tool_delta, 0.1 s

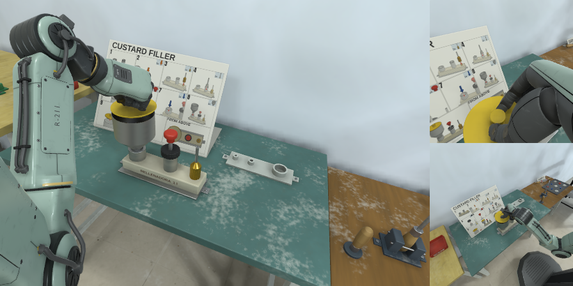R -180 308 585, -15 83 54, 96 0 28, 7, tips 19 38 148, 21 73 149, 8 54 76, -13 52 68. Camera 545, 7 58 81, 99 -11 0

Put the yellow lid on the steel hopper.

R499498501501501501493t501510497i501491497m500500500r500500499
